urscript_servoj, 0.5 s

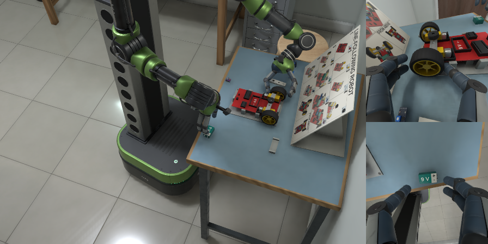R joints 11 -8 104 40 -104 83, 403 -214 868, 0 0 -100, 6 -100 0, 63, tips 0 -40 145, 12 39 147, -12 39 146. L joints 8 24 38 50 -102 -39, 550 77 843, 31 -88 -37, -94 -21 -27, 66, tips 0 39 144, 12 -45 147, -12 -44 147. Torso joints 726. Base. Camera 863 -982 2059, -36 48 -80, 83 55 -5
servoj([0.1928, -0.1363, 1.8188, 0.6956, -1.8187, 1.4449]) # right
rq_move(128) # right
set_thumb([0.000, -0.040, 0.145]) # right
set_index([0.012, 0.039, 0.147]) # right
set_middle([-0.012, 0.039, 0.146]) # right
servoj([0.1427, 0.4198, 0.6570, 0.8699, -1.7759, -0.6756]) # left
rq_move(122) # left
set_thumb([0.000, 0.039, 0.144]) # left
set_index([0.012, -0.045, 0.147]) # left
set_middle([-0.012, -0.044, 0.147]) # left
set_torso([0.726])
set_base([0.000, 0.000, 0.0000])

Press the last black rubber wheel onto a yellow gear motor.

servoj([0.1941, -0.1378, 1.8213, 0.6959, -1.8200, 1.4442]) # right
rq_move(127) # right
set_thumb([0.000, -0.041, 0.145]) # right
set_index([0.012, 0.040, 0.147]) # right
set_middle([-0.012, 0.040, 0.146]) # right
servoj([0.1404, 0.4118, 0.6686, 0.8713, -1.7779, -0.6707]) # left
rq_move(74) # left
set_thumb([0.000, 0.061, 0.145]) # left
set_index([0.012, -0.047, 0.146]) # left
set_middle([-0.012, -0.046, 0.147]) # left
set_base([0.000, 0.000, 0.0001])
